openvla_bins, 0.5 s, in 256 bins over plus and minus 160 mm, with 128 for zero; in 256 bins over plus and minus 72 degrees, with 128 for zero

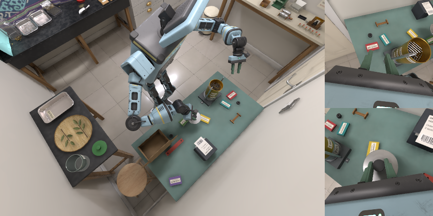R 242 65 1094, 64 36 68, -13 92 -36, 31. L 555 -274 1111, 11 87 48, -99 15 -3, 35. Base. Camera 1168, -2 -37 -93

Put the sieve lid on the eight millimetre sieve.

135 33 117 128 127 127 0 128 128 128 128 128 128 81 128 128 128
